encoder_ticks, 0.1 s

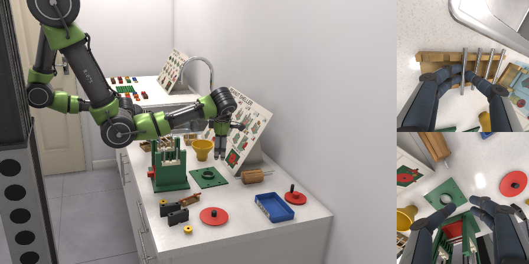R joints 2 14 92 36 -89 117, 578 -169 151, 0 0 -100, -41 -91 0, 24, tips 0 -21 145, 12 20 147, -12 20 147. L joints 2 -25 105 -26 -23 -150, 429 261 34, 33 8 -94, 92 22 34, 4, tips 0 12 145, 12 -10 147, -12 -9 147. Torso joints 839. Base. Camera 124 -1182 709, 31 86 -39, 94 -33 3
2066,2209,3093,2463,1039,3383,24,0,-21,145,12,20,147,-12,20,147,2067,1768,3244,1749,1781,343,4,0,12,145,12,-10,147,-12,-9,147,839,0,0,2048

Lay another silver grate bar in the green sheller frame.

2066,2209,3092,2463,1039,3383,24,0,-20,145,12,20,147,-12,20,147,2058,1767,3289,1794,1723,292,0,0,6,143,12,-6,145,-12,-5,145,839,0,0,2048
